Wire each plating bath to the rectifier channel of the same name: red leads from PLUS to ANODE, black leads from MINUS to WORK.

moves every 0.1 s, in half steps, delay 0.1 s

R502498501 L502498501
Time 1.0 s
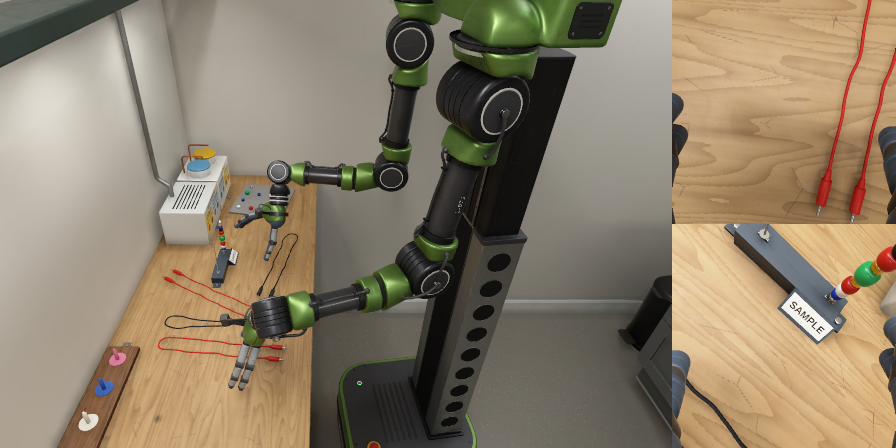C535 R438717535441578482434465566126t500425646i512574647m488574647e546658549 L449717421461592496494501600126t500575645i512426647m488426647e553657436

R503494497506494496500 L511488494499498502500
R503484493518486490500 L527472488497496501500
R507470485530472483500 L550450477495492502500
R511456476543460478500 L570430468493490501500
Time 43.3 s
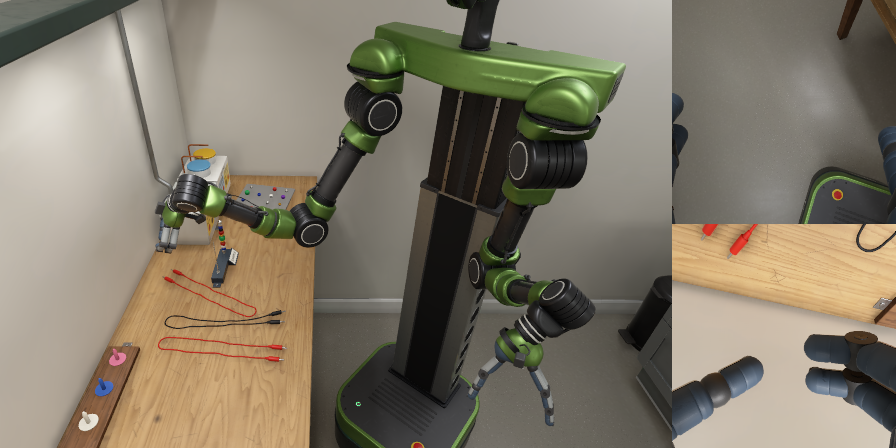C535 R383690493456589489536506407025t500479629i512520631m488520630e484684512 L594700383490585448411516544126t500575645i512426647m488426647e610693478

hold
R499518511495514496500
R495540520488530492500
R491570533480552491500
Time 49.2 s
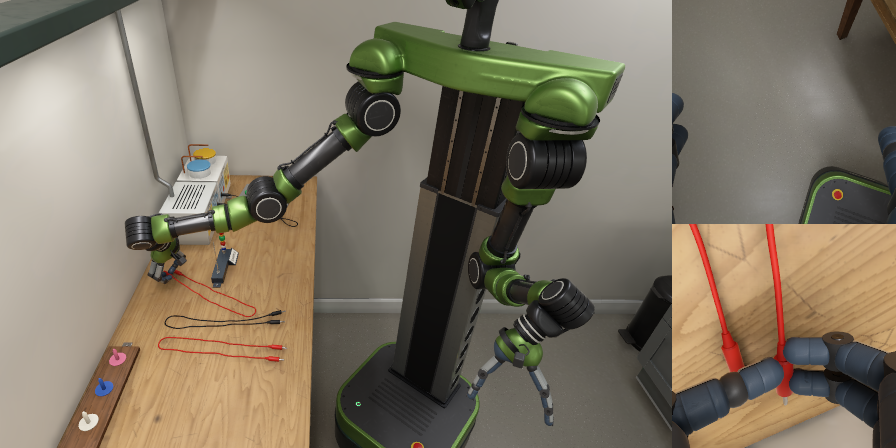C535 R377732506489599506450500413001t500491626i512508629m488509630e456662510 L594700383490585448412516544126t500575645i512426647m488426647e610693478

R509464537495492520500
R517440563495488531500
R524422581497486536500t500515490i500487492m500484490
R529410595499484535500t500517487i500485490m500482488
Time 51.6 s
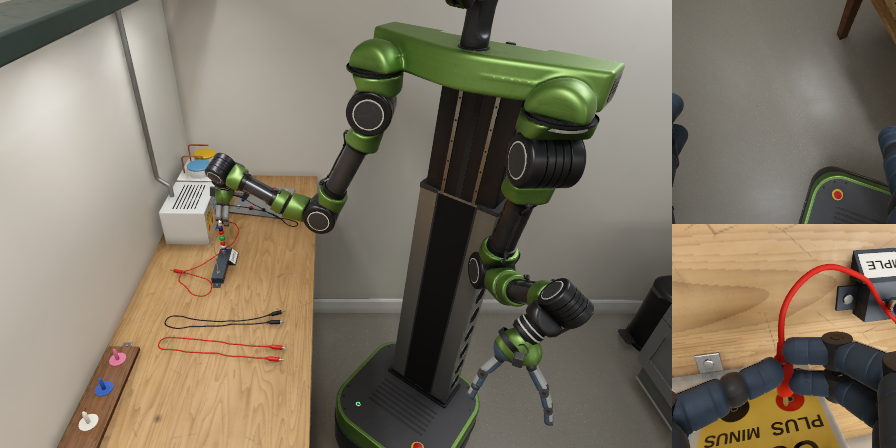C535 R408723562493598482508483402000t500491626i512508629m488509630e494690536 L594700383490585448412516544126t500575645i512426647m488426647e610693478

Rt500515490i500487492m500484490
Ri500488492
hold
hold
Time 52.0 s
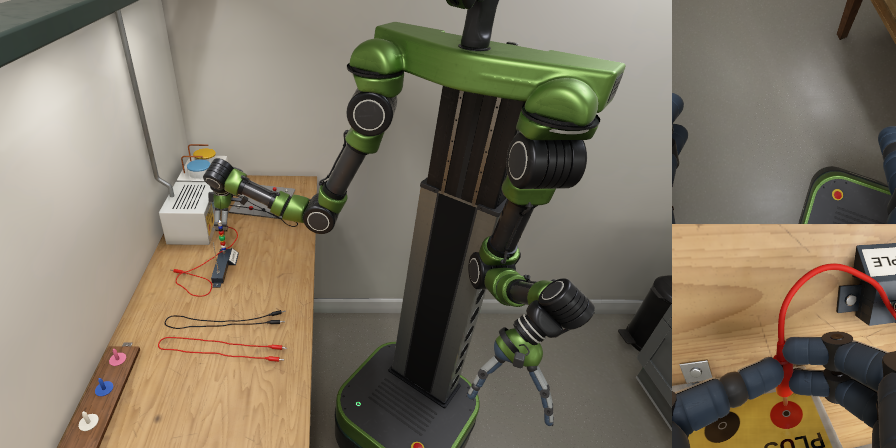C535 R407726561493598482508482402001t500491626i512508630m488509631e494689536 L594700383490585448412516544126t500575645i512426647m488426647e610693478

hold
R494498499
R485498500
R478498499
R478498499
hold
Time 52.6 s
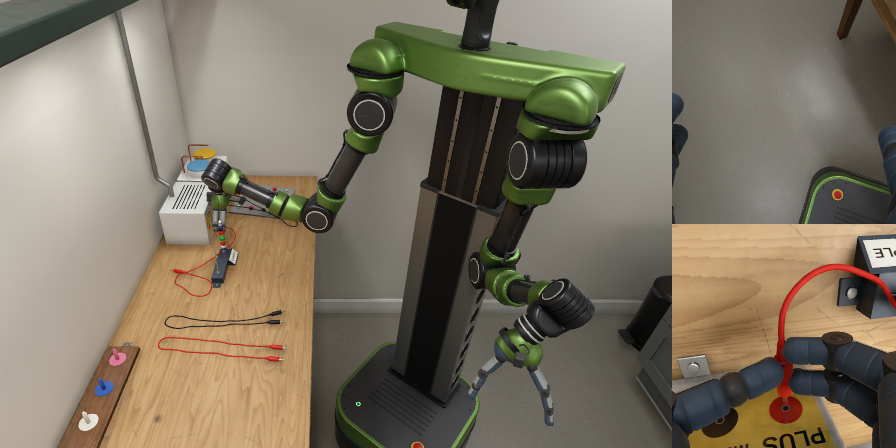C535 R405726561493598482508482402001t500491626i512508630m488509631e492689536 L594700383490585448412516544126t500575645i512426647m488426647e610693478

hold
Rt500516489i500487491
Rt500518487i500485490m500482488
Rt500520484i500483488m500480486
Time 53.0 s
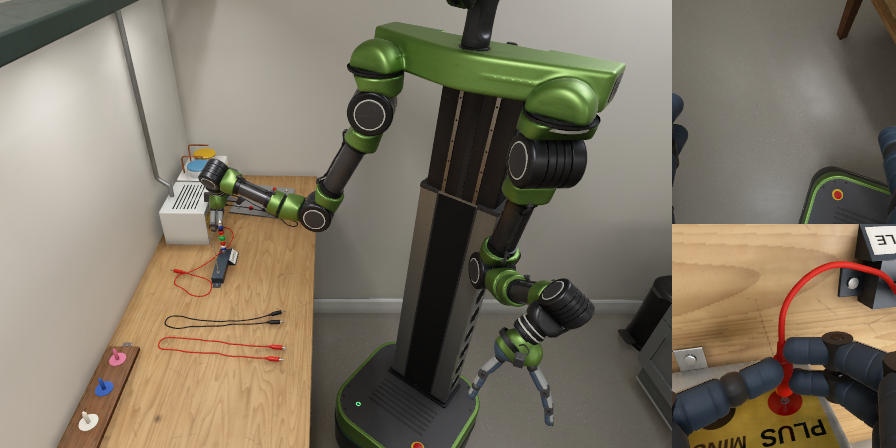C535 R403726561493598482508482402000t500491626i512508630m488509631e490688537 L594700383490585448412516544126t500575645i512426647m488426647e610693478

Rt500521483i500482487m500479485
R493498501
R485498500
R476496500
R472498498
R472496498
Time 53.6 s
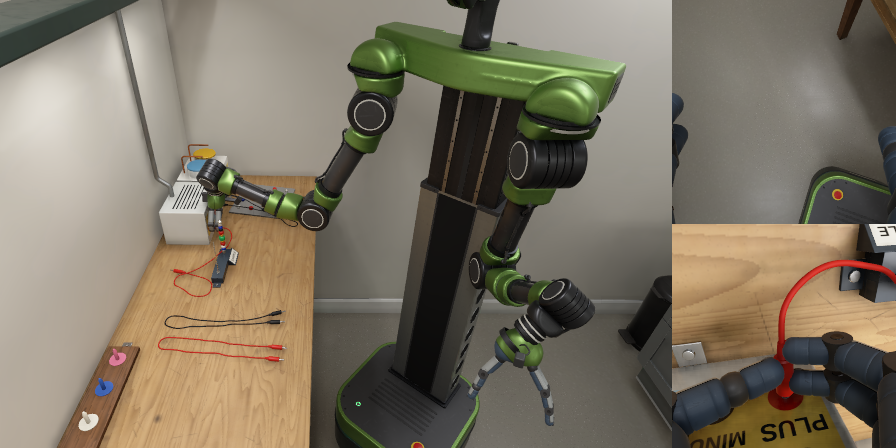C535 R402726561494598482507482402000t500491626i512508629m488509631e489687537 L594700383490585448412516544126t500575645i512426647m488426647e610693478

hold
hold
hold
hold
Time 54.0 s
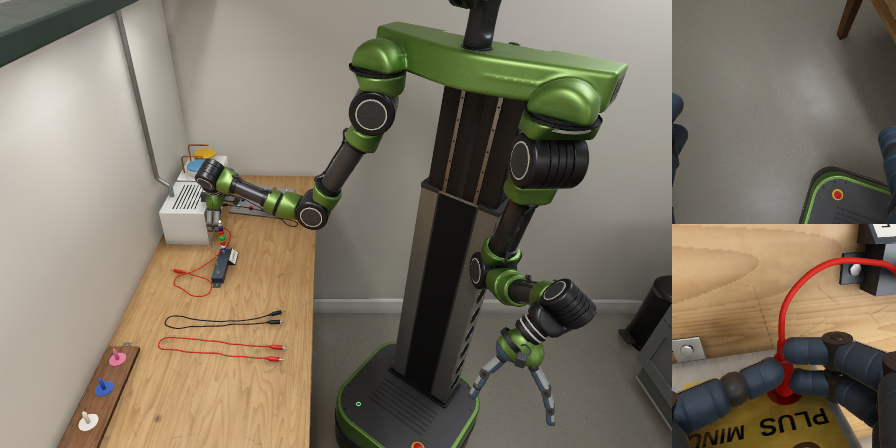C535 R401726561494598482507482402000t500491626i512508629m488509631e487687537 L595700383490585448411516544126t500575645i512426647m488426647e610693478

R496496500
R504496500
R506496501
hold
hold
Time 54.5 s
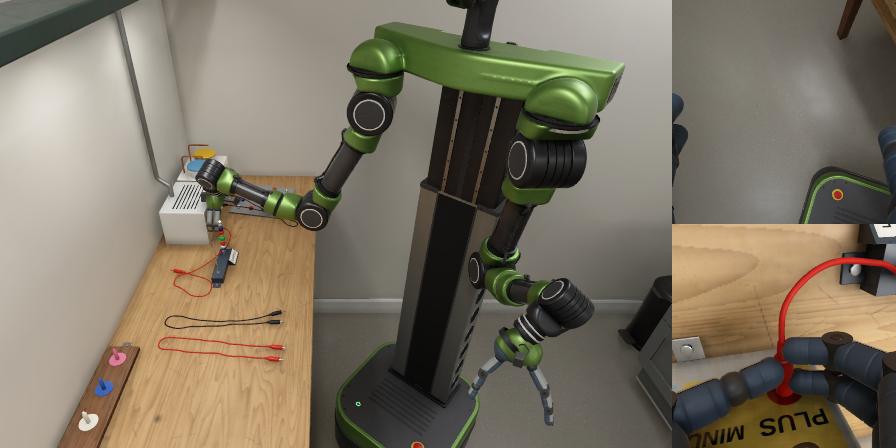C535 R401726561493598482508482402000t500491626i512508629m488509631e489687537 L594700383490585448412516544126t500575645i512426647m488426647e610693478

hold
Rt500520484i500483488m500479486
Rt500514490i500489492m500486490
Rt500500499i500502498m500500497
Rt500489503i500511501m500510500
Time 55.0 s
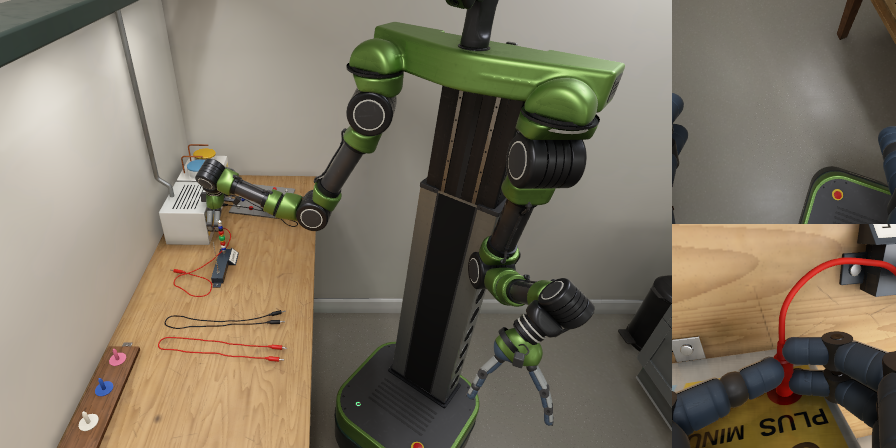C535 R401726561493598482508482402000t500491626i512508629m488509631e489687537 L594700383490585448412516544126t500575645i512426647m488426647e610693478

Rt500487504i500512501m500511500
Rt500486504i500512502m500512501
Rt500494502i500505501m500505501
Rt500499500
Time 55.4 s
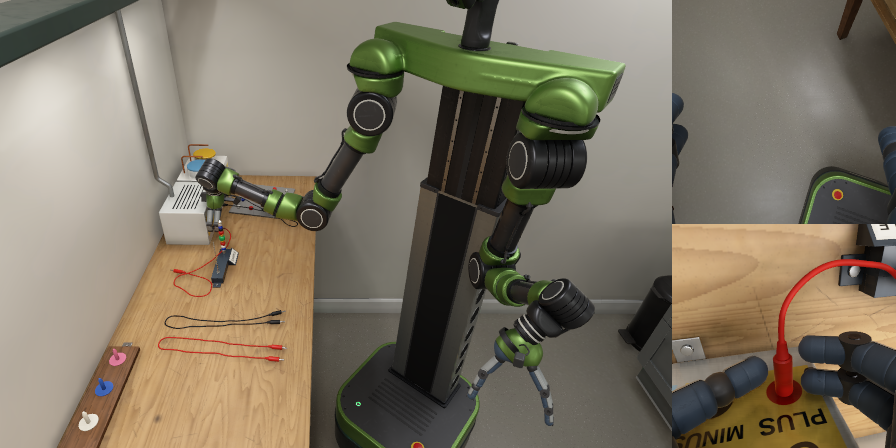C535 R401726561493598482508482402022t500480629i512519630m488519630e489687537 L594700383490585448412516544126t500575645i512426647m488426647e610693478

Rm500499500
hold
R504494502
R509478504
R519458506502502501500
R540438505509508500500
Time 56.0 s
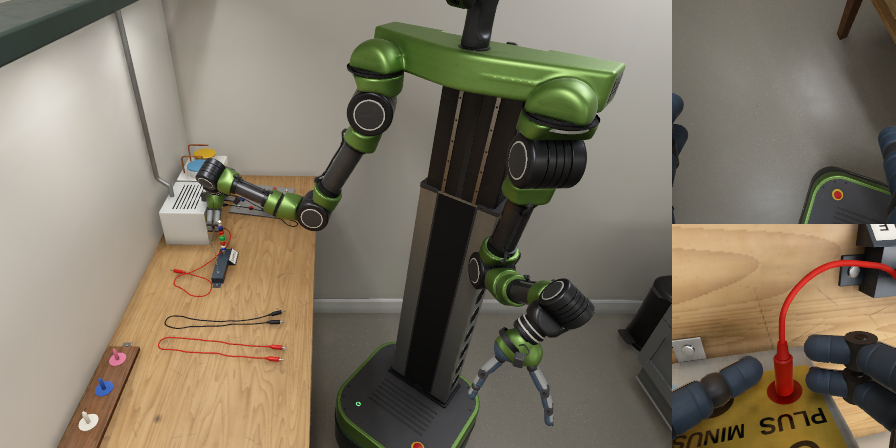C535 R401725561493598482508482402025t500478629i512520631m488520631e489687537 L594700383490585448412516544126t500575645i512426647m488426647e610693478

R554426498518516499500
R537416471524524500500
R505410445523528502500
R471416419521526507500
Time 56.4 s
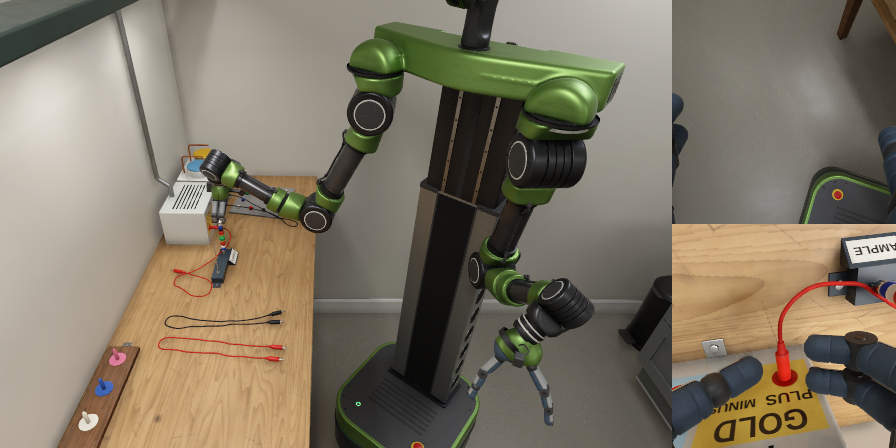C535 R408712560492599492498492400025t500478629i512520631m488520631e490688534 L594700383490585448412516544126t500575645i512426647m488426647e610693478

R447430405515520516500
R435452398510516522500
R429472395502514525500
R430502398495520524500
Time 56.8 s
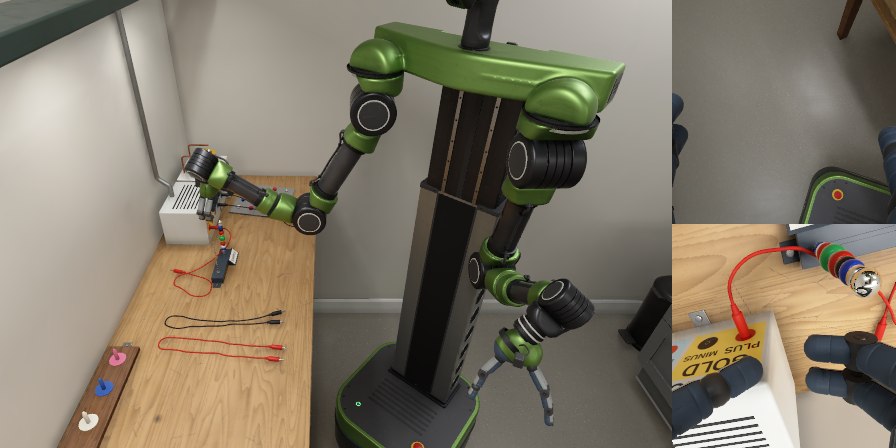C535 R399702545483598502487500401025t500478629i512520631m488520631e483685527 L594700383490585448412516544126t500575645i512426647m488426647e610693478

R433532401488524521500
R439560408484530515500
R443580417484534506500
R449590428489536499500
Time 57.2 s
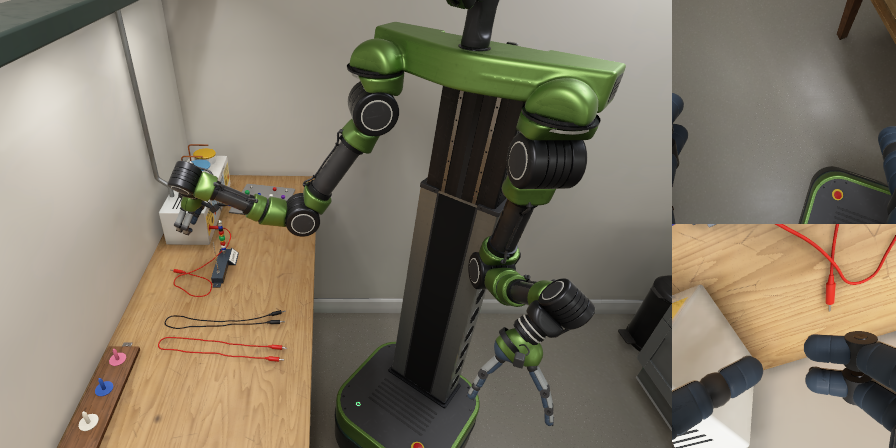C535 R388706530473596501475494403025t500478629i512520631m488520631e479683523 L594700383490585448412516544126t500575645i512426647m488426647e610693478

R456592438494536493500
R465580451498532490500
R476560465500526491500
R488534479501516494500
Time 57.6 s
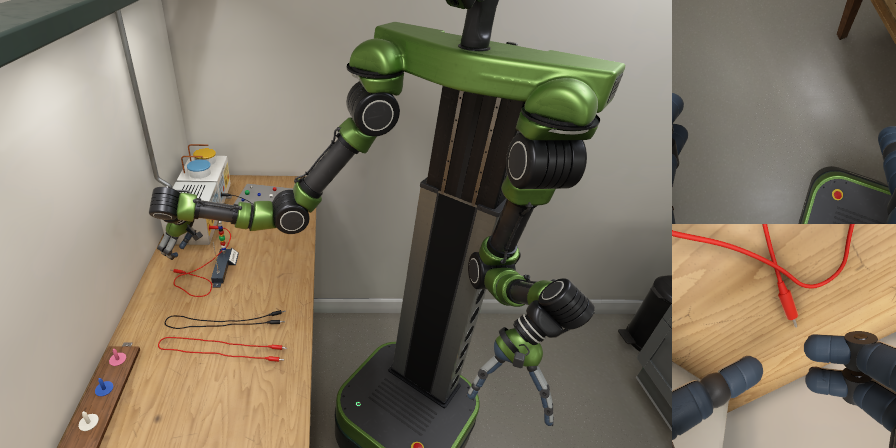C535 R380721519476597502456491411025t500478629i512520631m488520631e470676518 L594700383490585448412516544126t500575645i512426647m488426647e610693478

R498514490
hold
hold
hold
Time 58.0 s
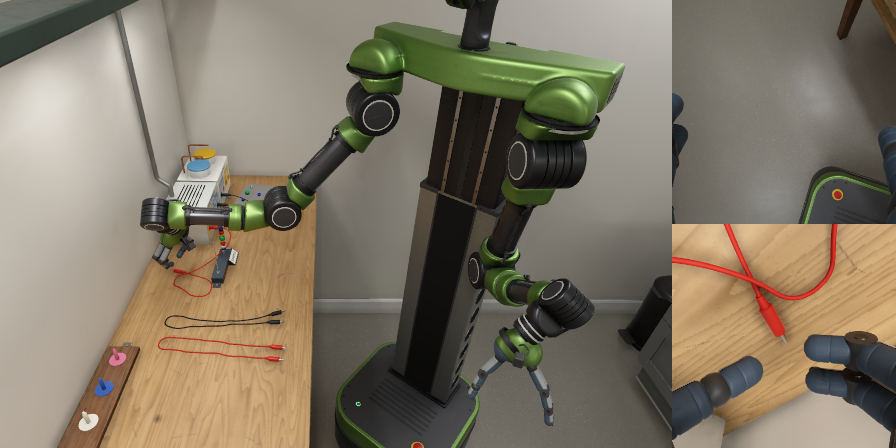C535 R378725516479598504450493414025t500478629i512520631m488520631e466673517 L594700383490585448412516544126t500575645i512426647m488426647e610693478

hold
R497512503502494495500
R489528504503486488500
R484540506505482485500
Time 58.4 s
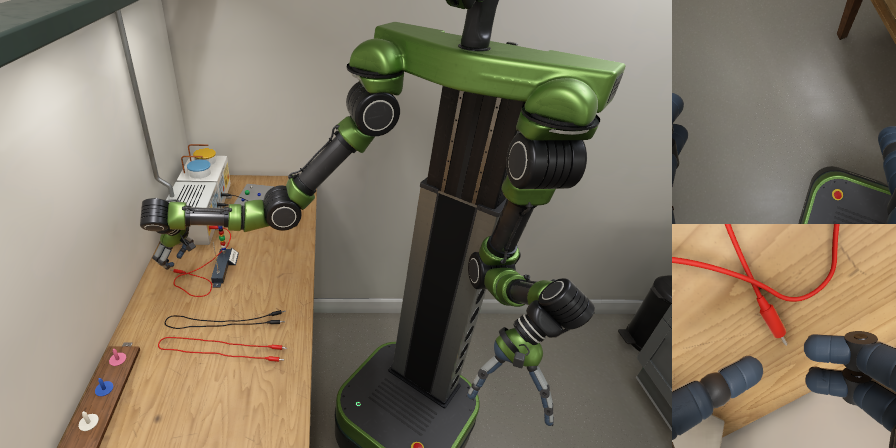C535 R378726517480598504451494413025t500478629i512520631m488520631e466673517 L594700383490585448412516544126t500575645i512426647m488426647e610693478

R483546508503480484500
R489540506503484488500
R494534504501488494500
R504526502501492498500
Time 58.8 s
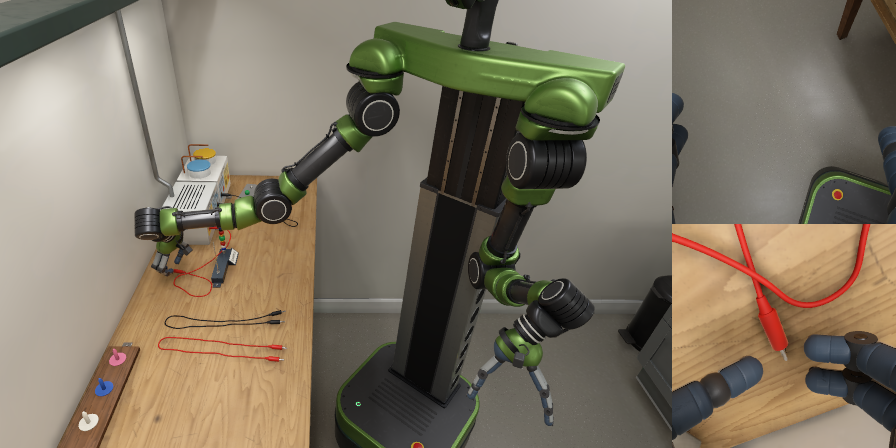C535 R375734518488599504460499408025t500478629i512520631m488520631e459667516 L594700383490585448412516544126t500575645i512426647m488426647e610693478

R511520501
R523512497500496500500
R531504494
R539500491
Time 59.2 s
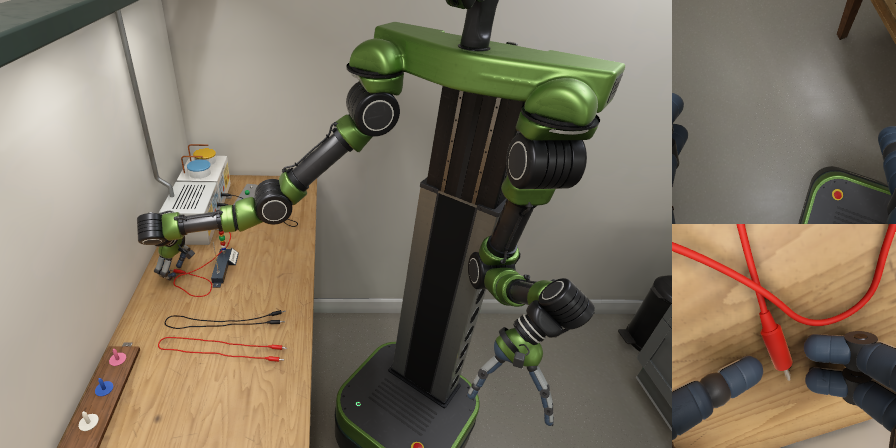C535 R377737517489599504463500407025t500478629i512520631m488520631e460667516 L594700383490585448412516544126t500575645i512426647m488426647e610693478

R543498493500498500500
R538498493500496500500
R530498496500492500500
R510496498500484500500
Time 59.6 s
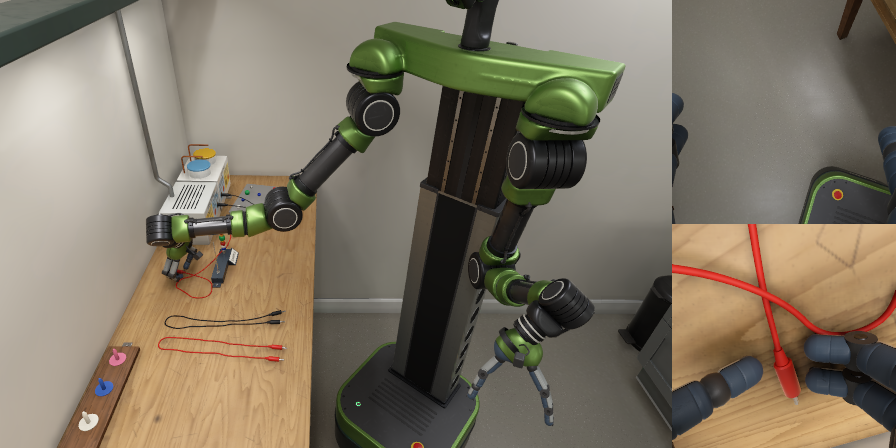C535 R384738516488599504465500406025t500478629i512520631m488520631e468674516 L594700383490585448412516544126t500575645i512426647m488426647e610693478

R493498501500476500500
R485502504500474500500
R487510505500476500500
hold
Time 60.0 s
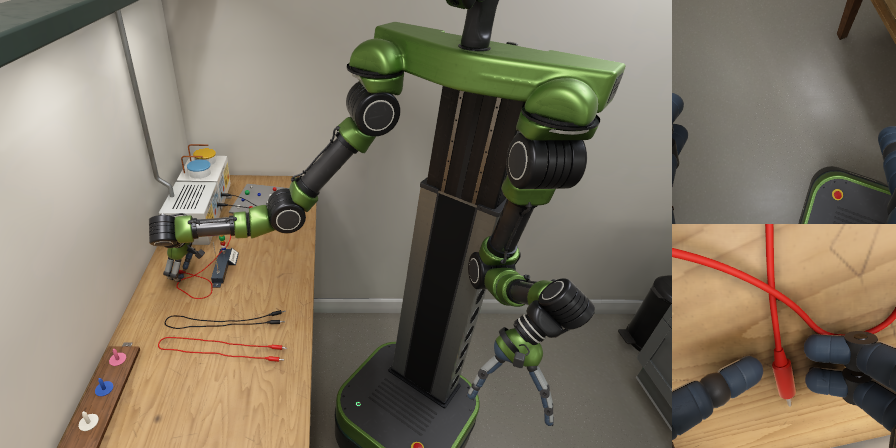C535 R382738516488599502478500403024t500479629i512520630m488520631e469675516 L594700383490585448412516544126t500575645i512426647m488426647e610693478

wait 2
Rt500499501
hold
Rt500499502i500500501
Rt500504501i500496501m500495500
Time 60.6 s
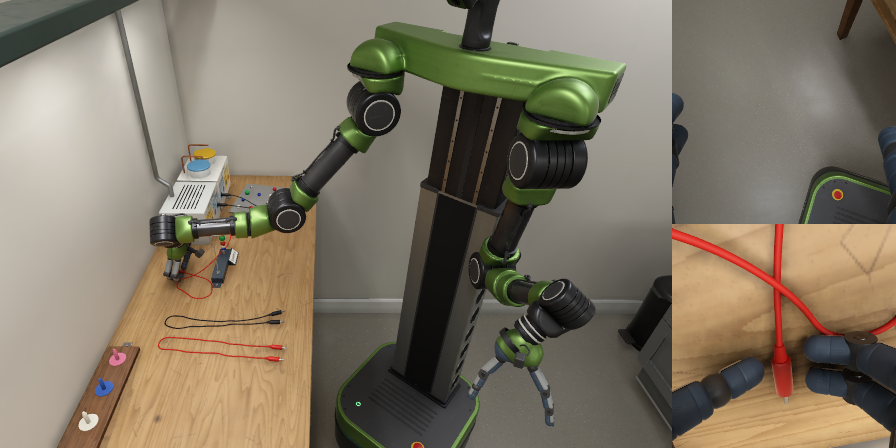C535 R382738516488599502481500402024t500479629i512520630m488520631e469675516 L594700383490585448411516544126t500575645i512426647m488426647e610693478

hold
Rt500504501i500495501m500495500
Rt500504501i500495500m500495500
Rt500504501i500495500m500495500
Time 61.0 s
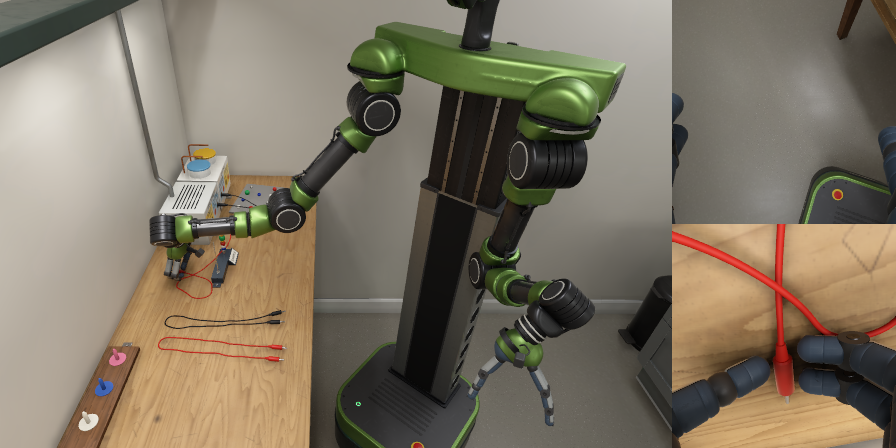C535 R381738517488599502481500402014t500484629i512515630m488515631e469675517 L594700383490585448412516544126t500575645i512426647m488426647e610693478

Rt500504501i500495500m500495500
Rt500504501i500495501m500495500
R503506499500500500500t500504501i500495501m500495500
Rt500499500i500495500m500500499
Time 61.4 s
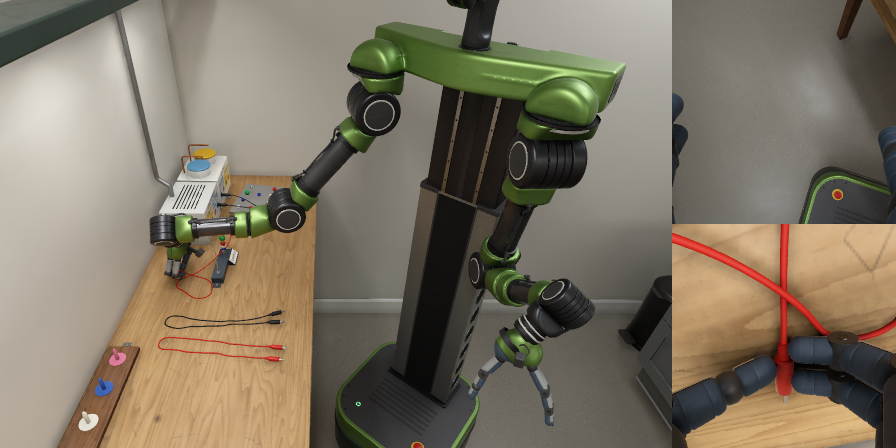C535 R381738517488599502481500402006t500487629i512510631m488511631e469675517 L594700383490585448412516544126t500575645i512426647m488426647e610693478

Rt500510494i500493496m500492495
Rt500519485i500485490m500484489
Rt500526478i500481486m500478486
R502502501t500522481i500482488m500480487
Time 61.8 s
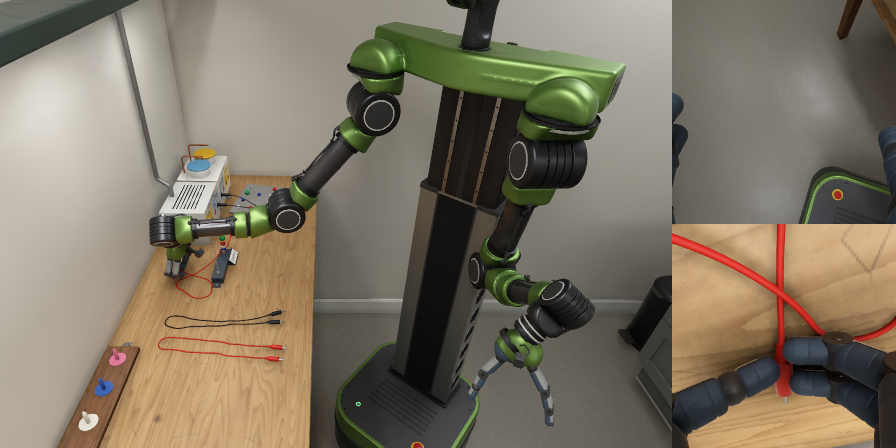C535 R381738516488599502481500402001t500491626i512508629m488510630e468675516 L594700383490585448412516544126t500575645i512426647m488426647e610693478

R504496502t500518487i500484490m500481488
R502488501t500519486i500484489
R502480501i500483489m500480487
R502472501t500518487i500484489m500481488
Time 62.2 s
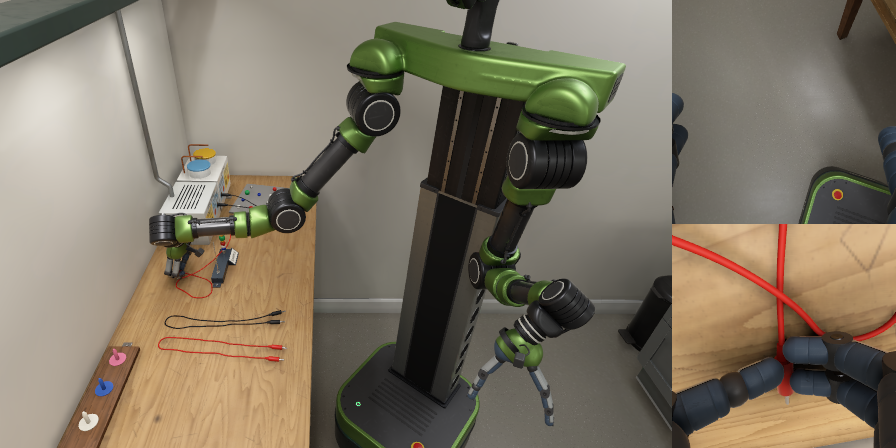C535 R381737517488599502481500402001t500491626i512508631m488510631e469675516 L594700383490585448412516544126t500575645i512426647m488426647e610693478

R504466500t500514490i500485489m500483488
R504470500t500513492i500485489m500482488
hold
R502490501
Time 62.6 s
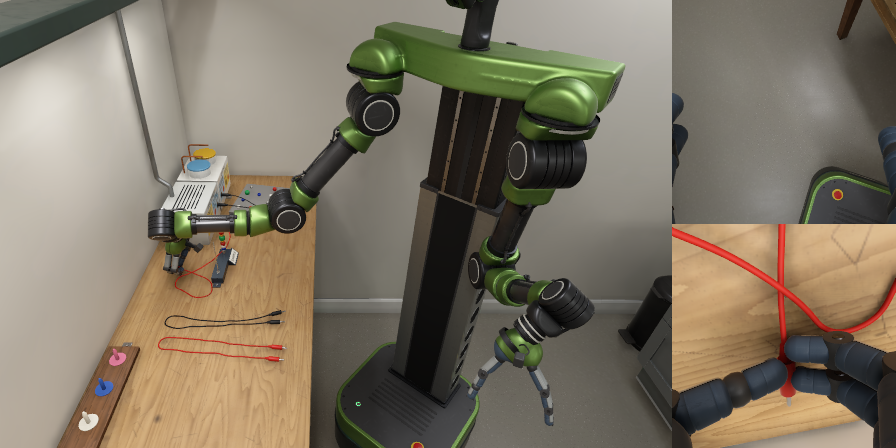C535 R381733517488599502481500402000t500493625i512509632m488511633e469675517 L594700383490585448412516544126t500575645i512426647m488426647e610693478

hold
hold
hold
R506478516499500511500
R509454533499498522500
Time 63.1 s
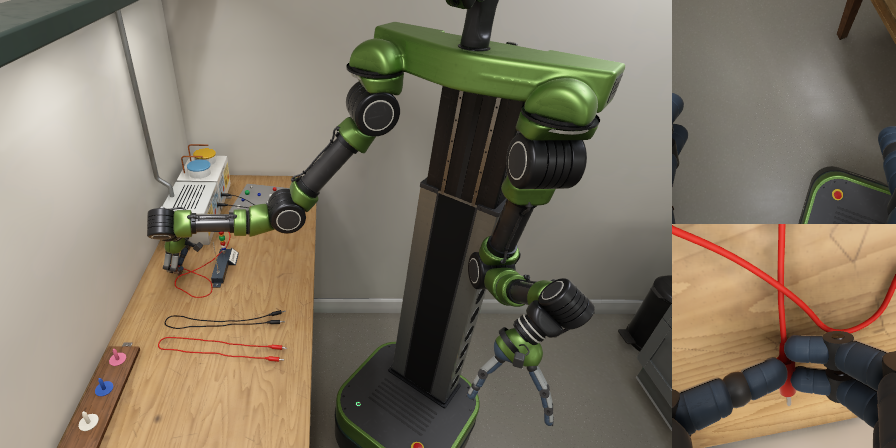C535 R381732517488599502481500402000t500493625i512509632m488511633e469675517 L594700383490585448412516544126t500575645i512426647m488426647e610693478

R513426554499498530500
R514404570501496536500
R515392582503496532500
R516386586505496527500t500515489i500483487m500480486
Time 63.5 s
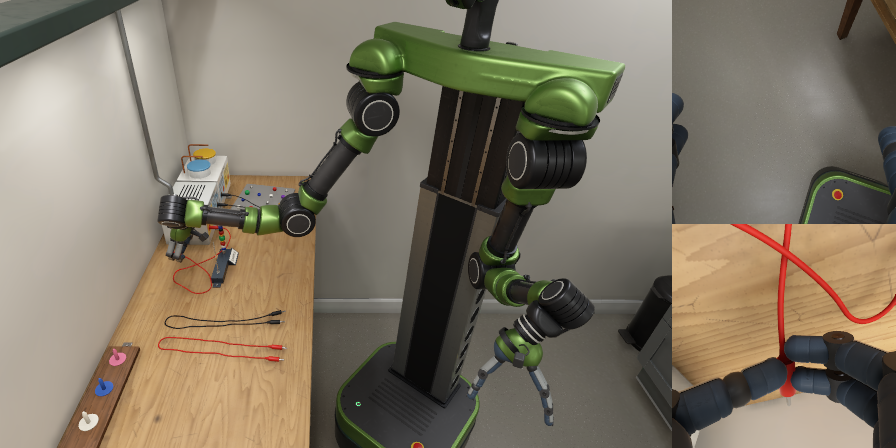C535 R382722524474597502482497402000t500493625i512509632m488511633e477681520 L594700383490585448412516544126t500575645i512426647m488426647e610693478

R517384587506498520500t500517487i500481486m500478484
R522386587506498516500t500519485i500479484m500477483
R534390588507498514500
R552398589508498512500m500476482
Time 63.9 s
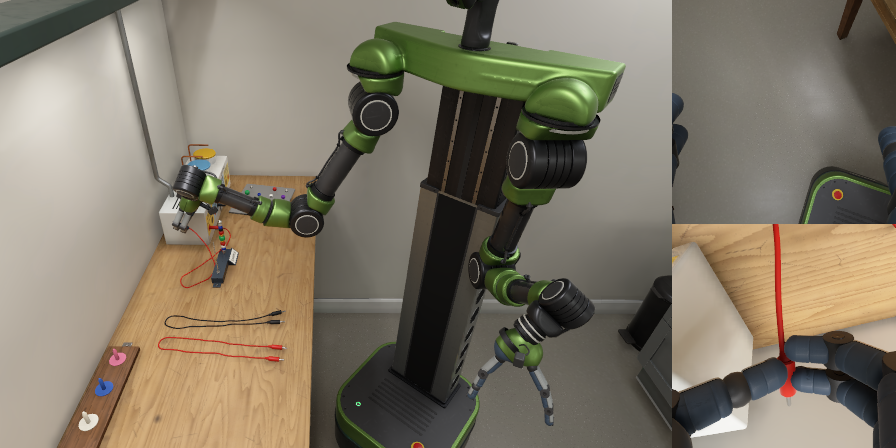C535 R385701540460592504485497401000t500493625i512509632m488511633e483685527 L594700383490585448412516544126t500575645i512426647m488426647e610693478

R570408587510498507500
R582418586511498501500
R588430591512496497500
R584444600511496494500
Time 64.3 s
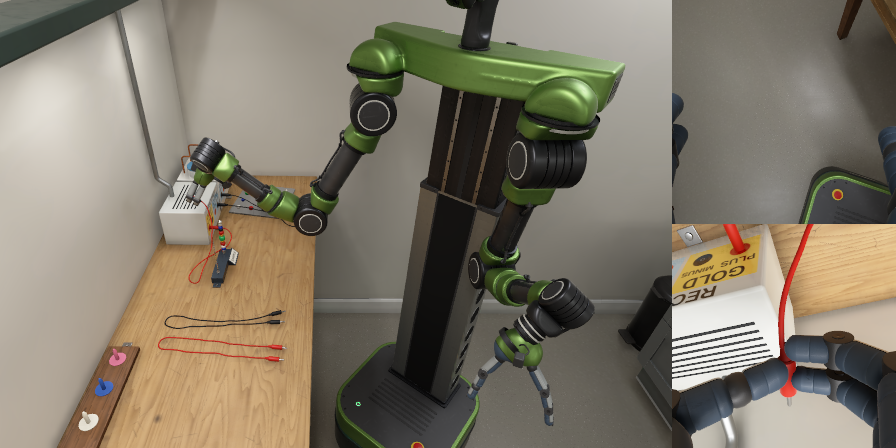C535 R395686554457590508486502401000t500494624i512509632m488511633e487687531 L594700383490585448412516544126t500575645i512426647m488426647e610693478

R569462615512498492500
R549478628513498491500
R527496638513498491500t500516488i500481486m500478484
R510508641513498491500t500514491i500484488m500481487
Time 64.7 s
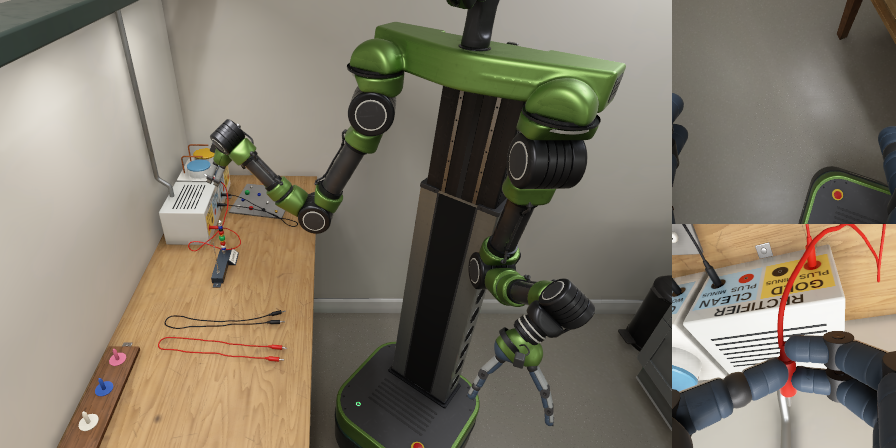C535 R406680573461591513489509401000t500494624i512509632m488511633e490688537 L594700383490585448412516544126t500575645i512426647m488426647e610693478

R499518642511498490500i500483488
R494522643508496488500t500516489i500481486m500479485
R493524642507496485500t500518486i500480484m500477483
R492524643505496485500t500519485i500479484m500476482
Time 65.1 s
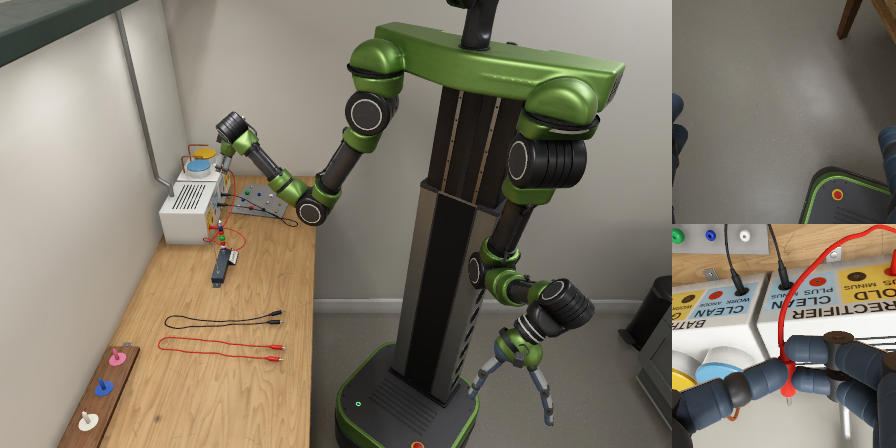C535 R406683594465592517491515402000t500493625i512509632m488511633e488686543 L594700383490585448412516544126t500575645i512426647m488426647e610693478

R493530640504496486500
R497540637504496486500i500479483
R502556631500496485500
R508570622497494483500
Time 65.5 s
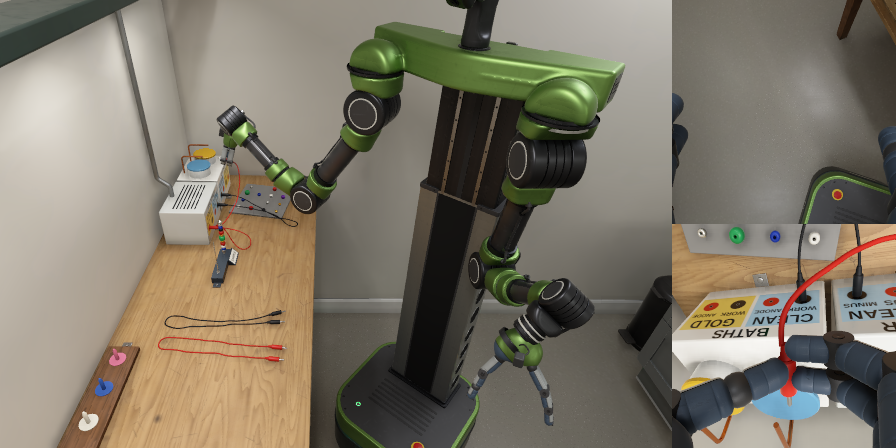C535 R405688617473595518495517402000t500494625i512509632m488511633e484682553 L594700383490585448412516544126t500575645i512426647m488426647e610693478

R513586611495492482500
R516598600493492481500
R519606588489492480500
R514604579489492480500
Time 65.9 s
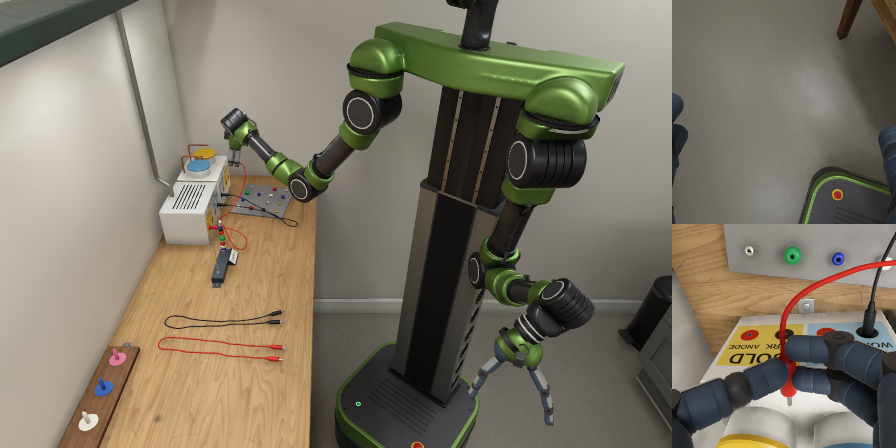C535 R407704638484598514501514401000t500494625i512509632m488511633e481676564 L594700383490585448412516544126t500575645i512426647m488426647e610693478

R509594563491494485500
R500582548493496490500
R493568534
R488554525
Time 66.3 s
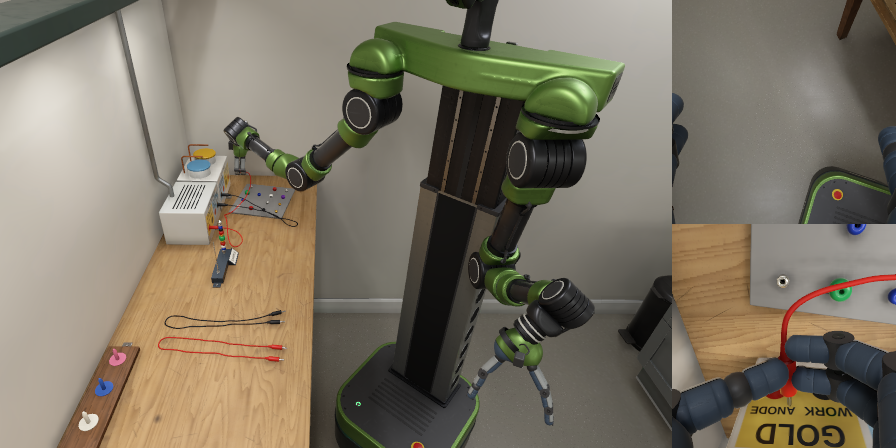C535 R408719649493599508505508400000t500494625i512509632m488511633e478671571 L594700383490585448412516544126t500575645i512426647m488426647e610693478

R492534514
R495516506502500501500
Rt500516488i500481486m500478484
Rt500514491i500483488m500481486
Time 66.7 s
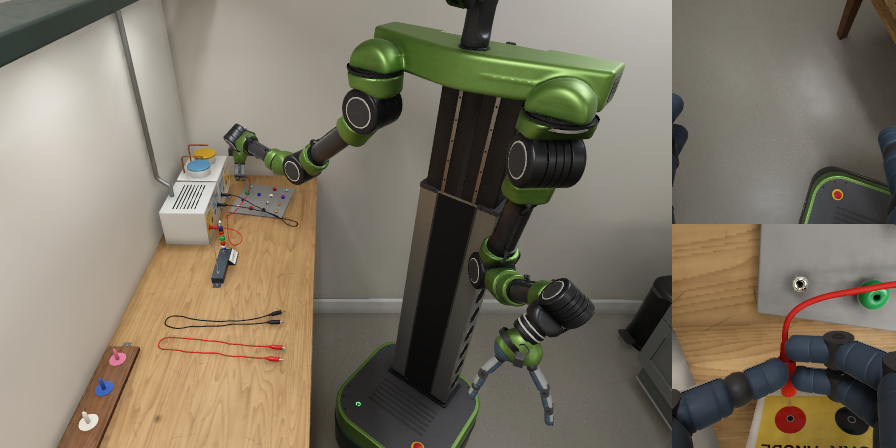C535 R407725652493599508505508400000t500494625i512509632m488511633e476668573 L594700383490585448412516544126t500575645i512426647m488426647e610693478

Rt500513492i500484488m500481487
hold
hold
R492496498
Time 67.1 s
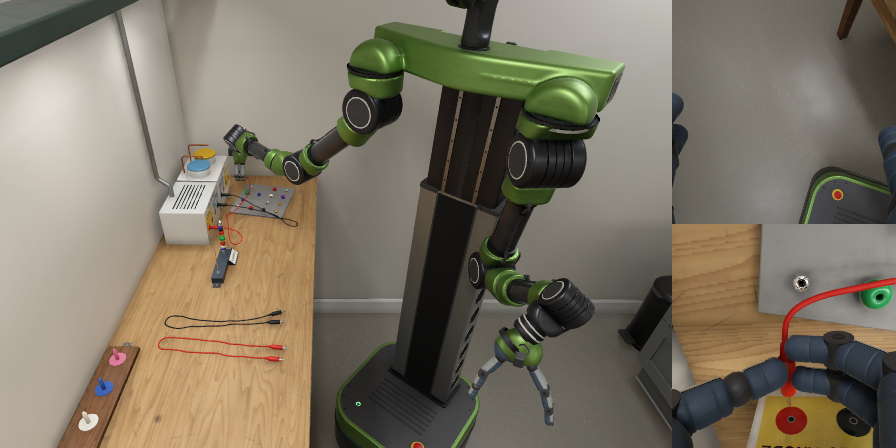C535 R407725652493599508505508400000t500493625i512509632m488511633e476669573 L594700383490585448412516544126t500575645i512426647m488426647e610693478

R483496499
R477496498
R478498499
R483498499
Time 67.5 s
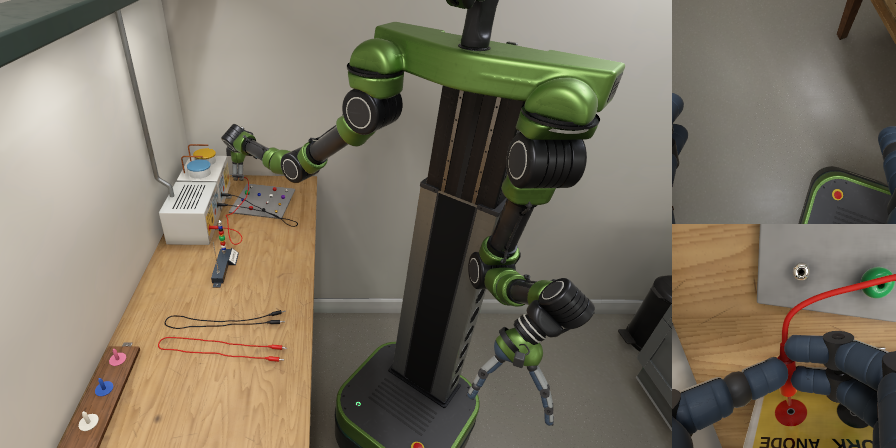C535 R404725651493599508505508400000t500493625i512509632m488511633e474666573 L594700383490585448412516544126t500575645i512426647m488426647e610693478

R485496500
Rt500515490i500483487m500480486
R492498498t500517488i500481486m500478485
Rt500518485i500479484m500477482
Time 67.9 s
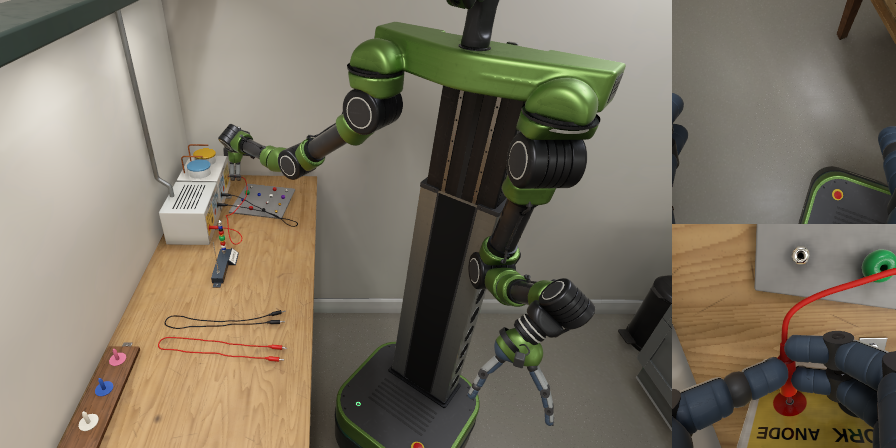C535 R402725651493599508505508400000t500493625i512509632m488511633e473664574 L594700383490585448412516544126t500575645i512426647m488426647e610693478

R494498499t500519484i500478483m500476481
hold
Rt500519485
Rt500514491i500482486m500479484
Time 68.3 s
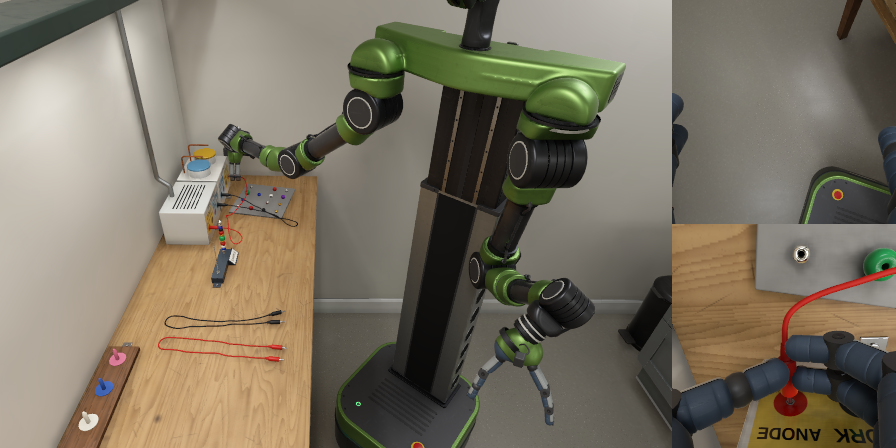C535 R402725652493599508505508400000t500498621i512505630m488508631e472664574 L594700383490585448412516544126t500575645i512426647m488426647e610693478

Rt500506502i500490496m500489496
Rt500504504
Rt500493511i500503504m500502504
Rt500486514i500509506m500509506
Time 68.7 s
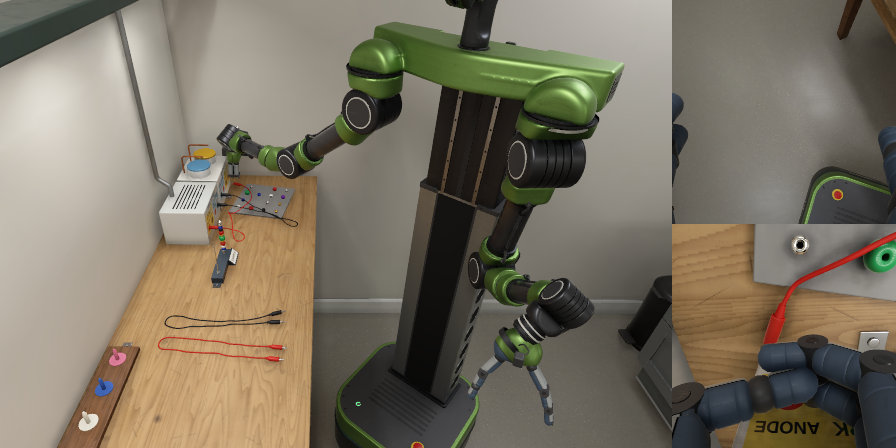C535 R401725651493599508505509401000t500509616i512495625m488495625e472664574 L594700383490585448411516544126t500575645i512426647m488426647e610693478

R498498499i500509505
R492498498
R491498500
hold
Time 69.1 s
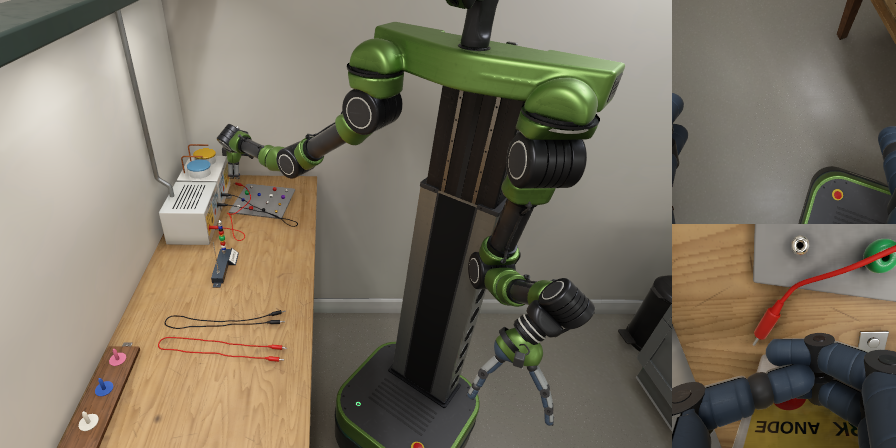C535 R400725651493599508505508400000t500507619i512499629m488499629e471663574 L594700383490585448412516544126t500575645i512426647m488426647e610693478

hold
hold
hold
hold
hold
hold
hold
hold
hold
R503498499
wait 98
R504498500
R511498501t500486510i500506501m500506501
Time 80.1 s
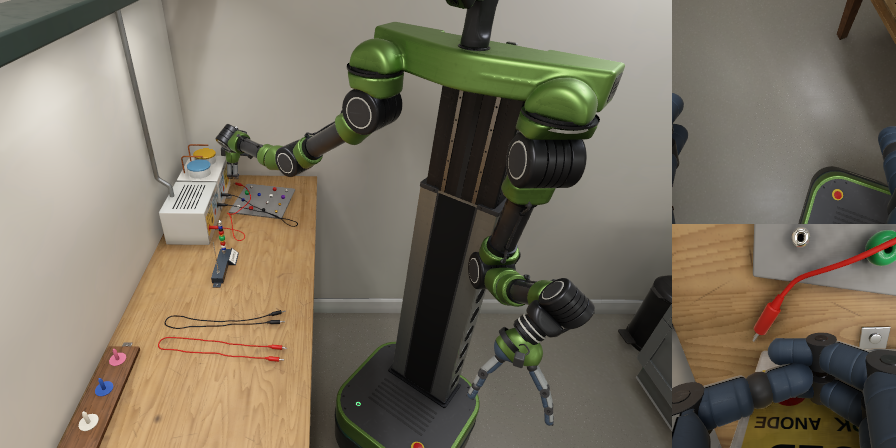C535 R399725651493599508505508401000t500507620i512500630m488500630e471662575 L594700383490585448412516544126t500575645i512426647m488426647e610693478

R518498499t500480510i500512501m500512501
R520502500500502500500t500475510i500518501m500518501
R519504502499506502500t500475508i500518500m500518500
R515508507498512504500i500512500m500512500
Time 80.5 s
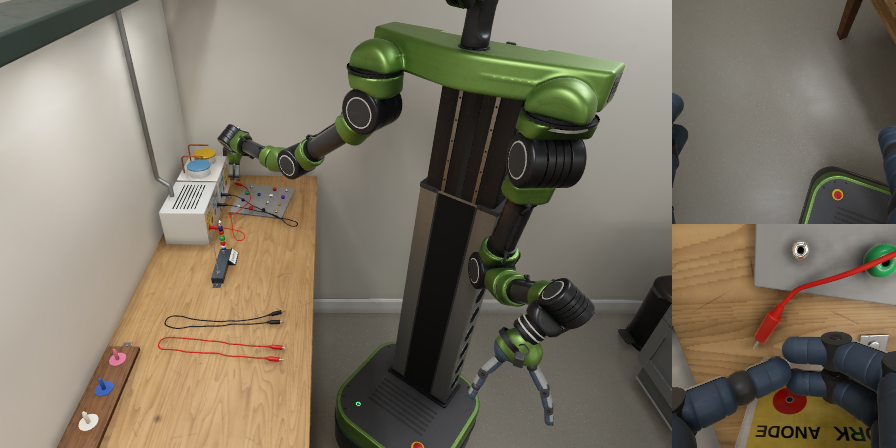C535 R402726652493599508504508400011t500486629i512514631m488514631e473665574 L594700383490585448412516544126t500575645i512426647m488426647e610693478

R513512510499518506500
R510516511499522506500
R508518512499522506500
R506516511499520506500
